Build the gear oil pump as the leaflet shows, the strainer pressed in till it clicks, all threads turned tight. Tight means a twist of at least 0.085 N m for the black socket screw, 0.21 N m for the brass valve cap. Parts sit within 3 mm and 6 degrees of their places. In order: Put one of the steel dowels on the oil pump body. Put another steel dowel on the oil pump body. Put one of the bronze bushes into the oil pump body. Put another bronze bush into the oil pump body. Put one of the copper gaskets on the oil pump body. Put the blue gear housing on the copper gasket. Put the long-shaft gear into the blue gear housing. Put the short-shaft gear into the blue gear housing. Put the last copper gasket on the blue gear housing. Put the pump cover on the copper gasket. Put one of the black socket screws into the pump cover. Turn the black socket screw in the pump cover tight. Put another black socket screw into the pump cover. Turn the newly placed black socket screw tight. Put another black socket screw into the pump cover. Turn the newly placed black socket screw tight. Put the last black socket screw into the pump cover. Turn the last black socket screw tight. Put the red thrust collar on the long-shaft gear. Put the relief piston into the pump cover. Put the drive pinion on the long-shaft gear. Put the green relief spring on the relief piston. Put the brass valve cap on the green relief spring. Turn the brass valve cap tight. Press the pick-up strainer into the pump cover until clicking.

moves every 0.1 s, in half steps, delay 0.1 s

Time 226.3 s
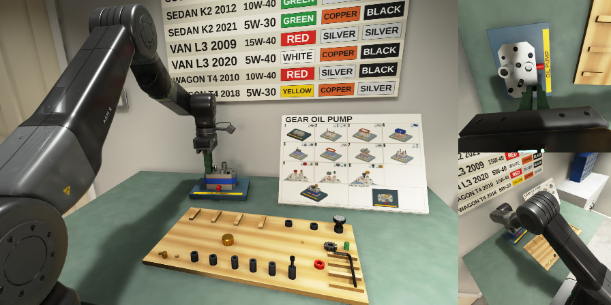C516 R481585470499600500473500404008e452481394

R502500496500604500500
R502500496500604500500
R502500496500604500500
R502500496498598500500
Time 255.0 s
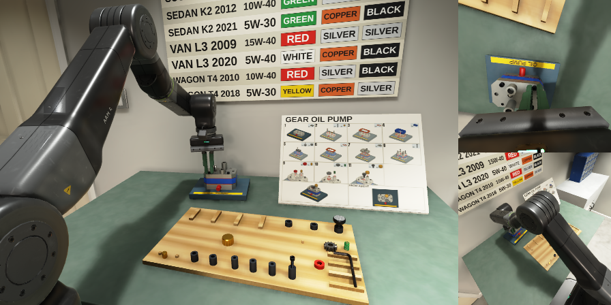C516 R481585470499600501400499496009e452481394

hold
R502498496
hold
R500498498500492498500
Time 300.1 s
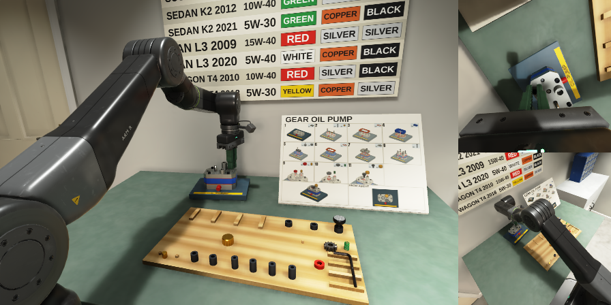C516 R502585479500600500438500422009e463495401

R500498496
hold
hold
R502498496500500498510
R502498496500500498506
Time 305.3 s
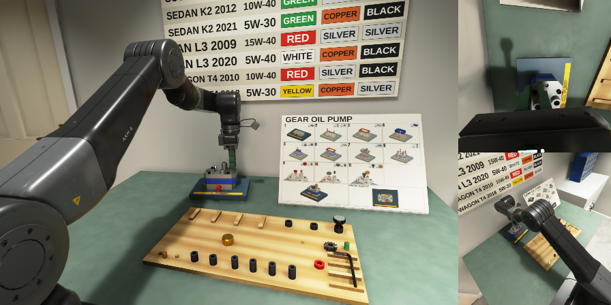C516 R502585480500600500502500400015e463496401

R495498506500380500500
R496498504500382500500
R496500502500408500500
R498498500500454500500
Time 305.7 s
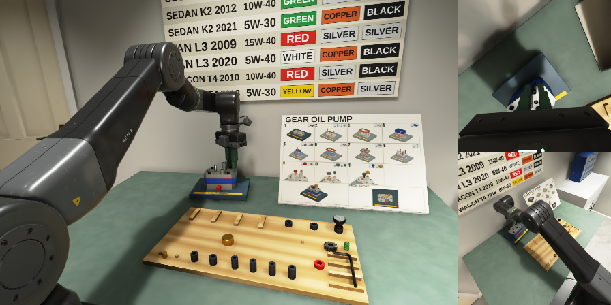C516 R502585481500600500578500437015e463497402

hold
hold
hold
R498498498502500500485
hold
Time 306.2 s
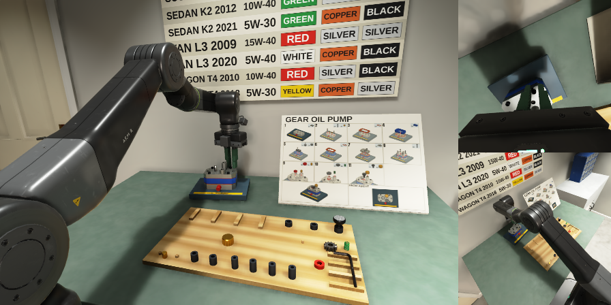C516 R502585481500600500584500446015e462498402

hold
hold
hold
hold
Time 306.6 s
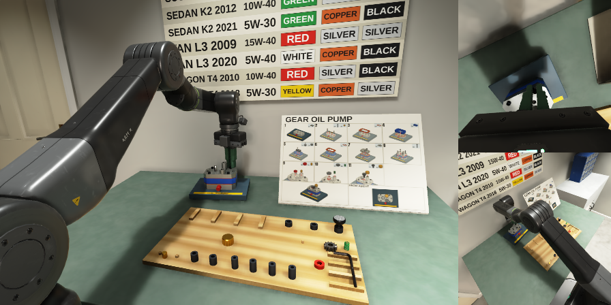C516 R501585481500600500585500447008e462497402

R502500496498528500500
R505500494498576500500
R505500490500608500500
R505500490500618500500
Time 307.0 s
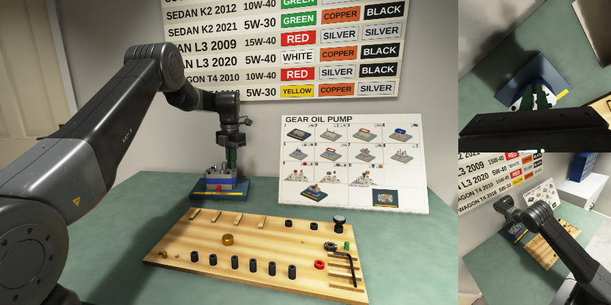C516 R502585481500600500560500420008e463498402

R503500490500620500500
R501500488500620500500
R501500490498620500500
R499500490498620500500
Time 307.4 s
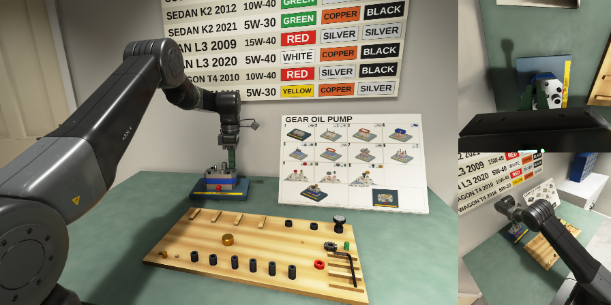C516 R502585480499600500475500403008e463496401

R499500492498594498500
R501500494500546498500
hold
R502500496500502500500
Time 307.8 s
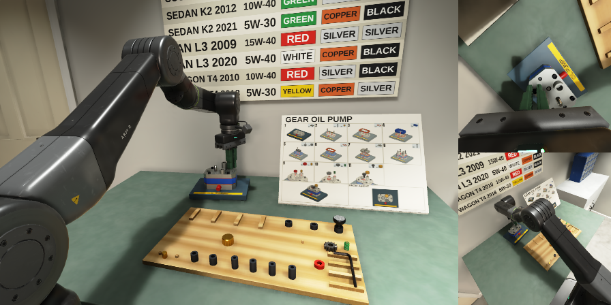C516 R501585479500600500429500429008e463495400

hold
R502500496500500500510
R502500496500500500507
hold
R502500496498500498500
hold
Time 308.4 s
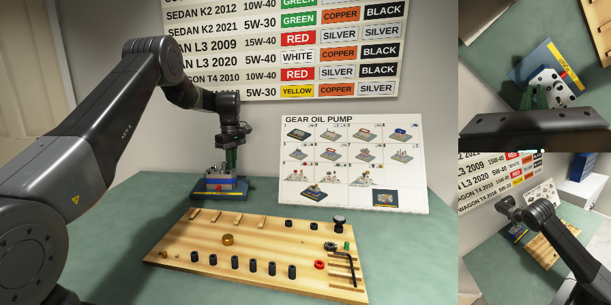C516 R501585479499600501429500430008e463494400

R498498498500500500500
R498496500500474500500
R502498502500426500500
R502500504500392500500
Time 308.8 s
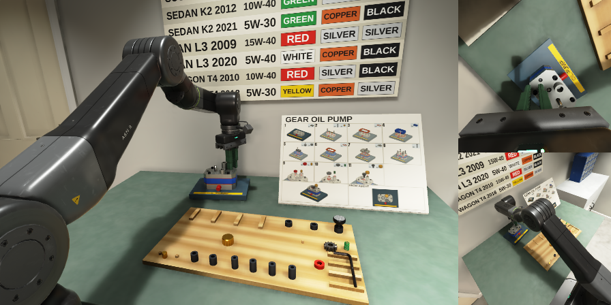C516 R502585479500600500434500425015e463495400

R502498504502382500500
R500496504502380500500
R498496504500380500500
R495498506500380500500
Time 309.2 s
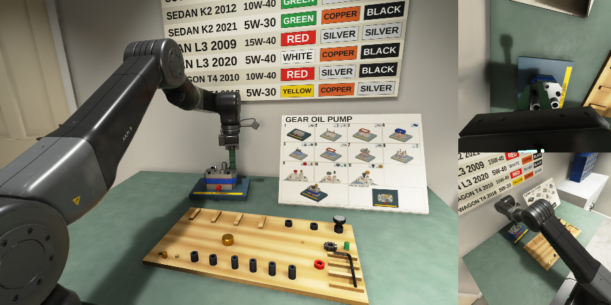C516 R502585480500600500513500401015e463496401

R495500506500380500500
R496500502500408500500
R496498500500454500500
R498498498
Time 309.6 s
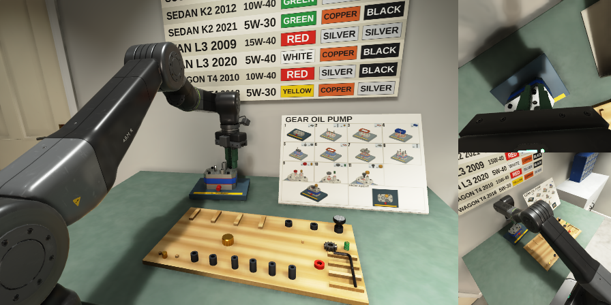C516 R502585481500600500581500442015e463497402

hold
hold
R500498498500502500485
hold
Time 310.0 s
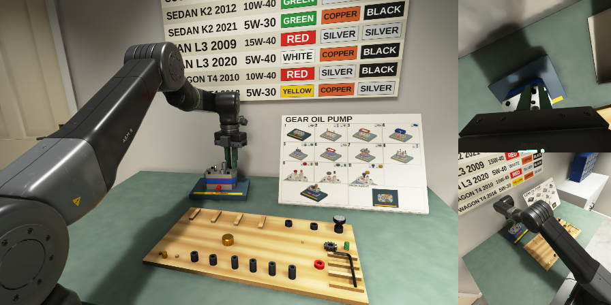C516 R501585481500600500584500446015e463497402

R498498498500500500500
hold
hold
hold
R503498494500526500500
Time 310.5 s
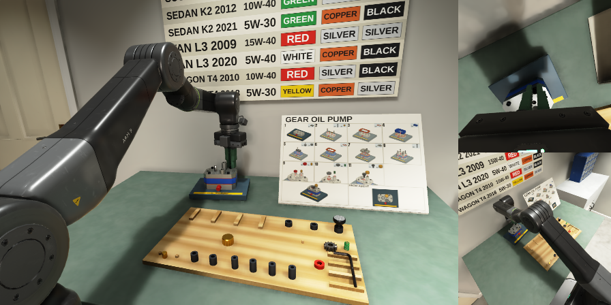C516 R501585482500600500584500446009e462497402

R505498492500574500500
R505498490500608500500
R505498490498620500500
R503498488498622500500
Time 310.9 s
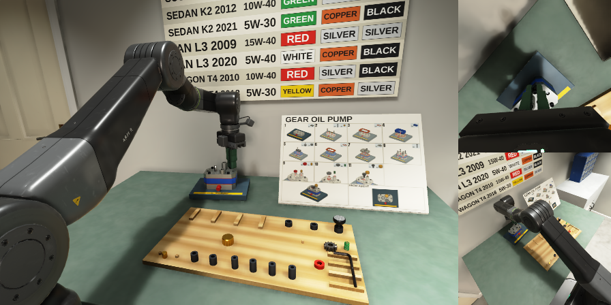C516 R502585481500600501551501414009e463497401

R501498488498620500500
R499498490498620498500
R499498490498622498500
R499498492500594500500
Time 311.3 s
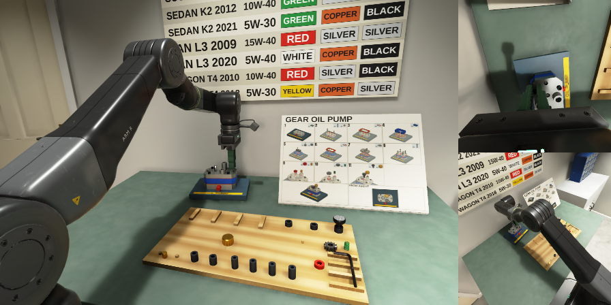C516 R502585479500600500465500406009e463496401

R501498494500546500500
hold
hold
R500498496500500500510
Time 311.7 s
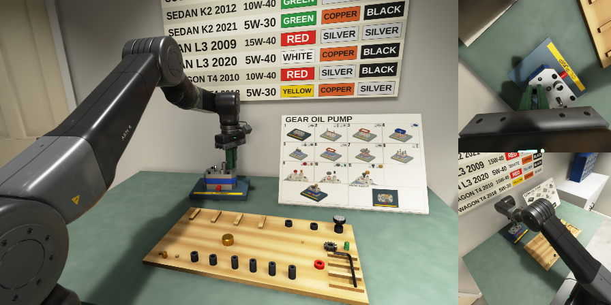C516 R501585479500600500429500430009e463495400

R500498496500500500506
hold
hold
hold
hold
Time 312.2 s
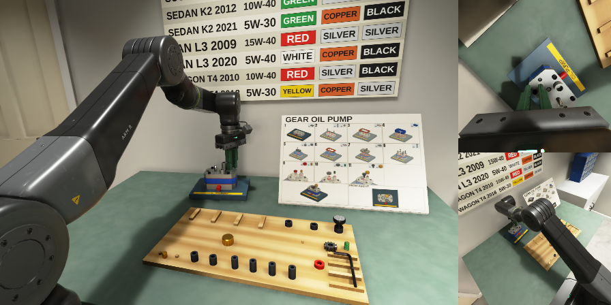C516 R502585478500600500429500430015e463495400

R500498500500492500500
R502498500500450500500
R502498502500404500500
R502498504502384500500
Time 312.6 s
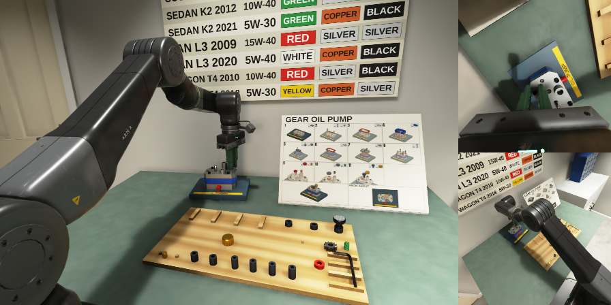C516 R502585479500600500449499414015e463495401

R499498506502382500500
R499498506500380500500
R497498506500380500500
R496498504500380500500
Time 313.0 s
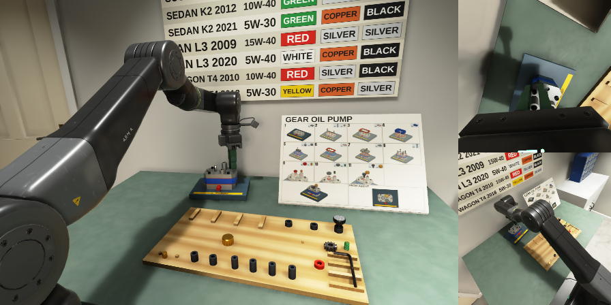C516 R502585481500600500535500406015e463497401

R494498501500388500500
R496498500500430500500
hold
R500498498502496500500
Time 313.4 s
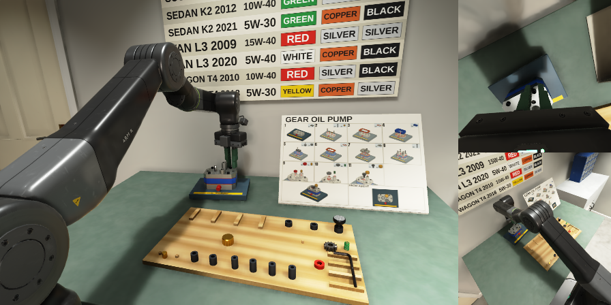C516 R501585481500600500584500446015e463498402

hold
hold
R498500498500502500485
hold
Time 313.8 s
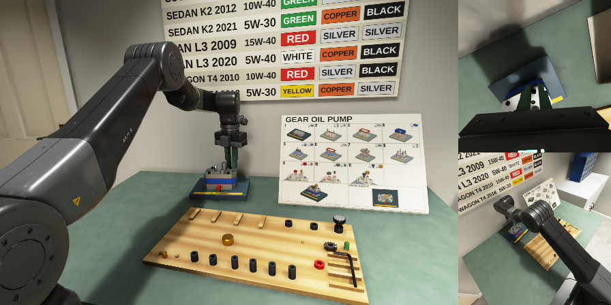C516 R502585481500600500584501446015e463497402

hold
hold
hold
hold
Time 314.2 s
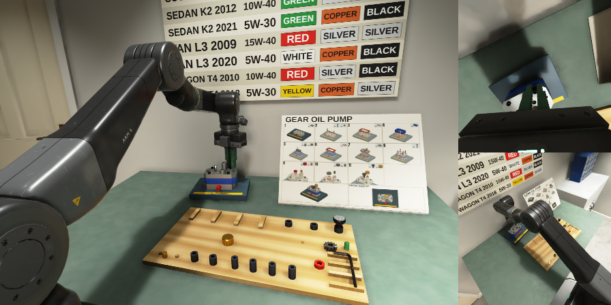C516 R501585481499600500584501446009e463497402

R502498496498508500500
R503498494498548500500
R505498492500594498500
R505498490500616498500
R505498490500620500500
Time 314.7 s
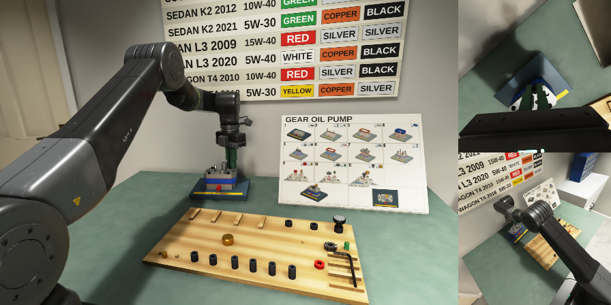C516 R502585481500600500560500420009e463497402

R503498488498620500500
R501498488498622500500
R499498490500622500500
R499498490500612500500
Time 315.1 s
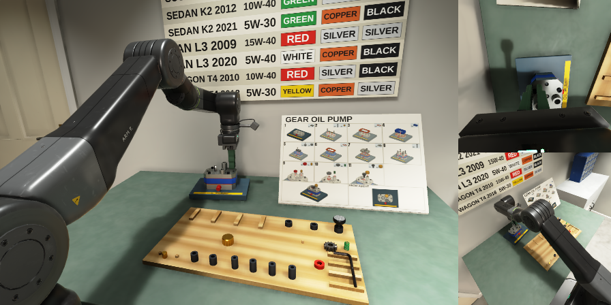C516 R502585480500600500475500403009e463496401

R499498492498570500500
R501498494498526500500
hold
hold
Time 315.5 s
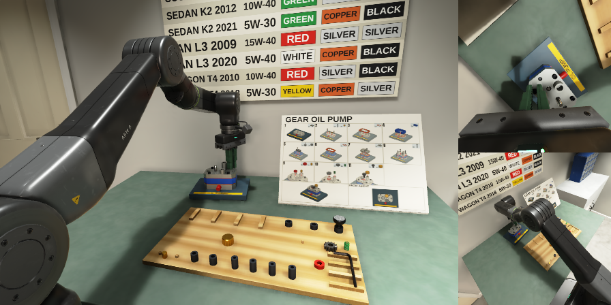C516 R501585479499600500429500429009e463495400

R502498496500502498510
R502498496500502498506
hold
hold
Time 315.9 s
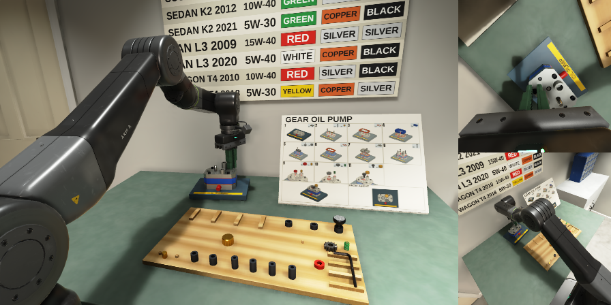C516 R501585479500600500429500430010e462494400

hold
R498498498
R498498498500492500500
R500498500500450500500
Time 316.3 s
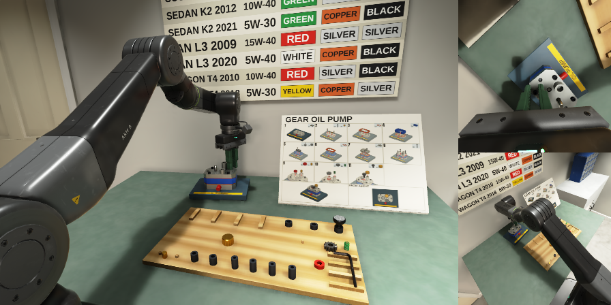C516 R502585478500600500429500429015e463494400

R502498502500404500500
R502498504500384500500
R501498506500382500500
R499498506500380500500
